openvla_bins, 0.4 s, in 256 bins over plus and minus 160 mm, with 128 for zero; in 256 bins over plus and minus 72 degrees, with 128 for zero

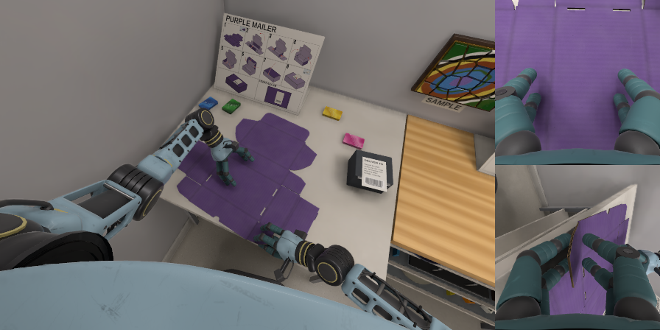R 47 216 650, -68 -4 73, -46 -75 -47, 11, tips 19 -14 131, 19 14 131, -19 14 131, -19 -14 131. L -29 18 771, 54 69 48, -54 72 -44, 100, tips 19 58 131, 19 -58 131, -19 -60 131, -19 59 131. Base. Head 13 59. Camera 1515, 0 -52 -85

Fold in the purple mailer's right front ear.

136 123 126 97 121 171 25 128 128 128 128 128 128 128 128 128 128 128 128 128 128 128 128 128 128 228 128 128 128 128 128 128 128 130 127 128 127 127 128 128 128 128 128
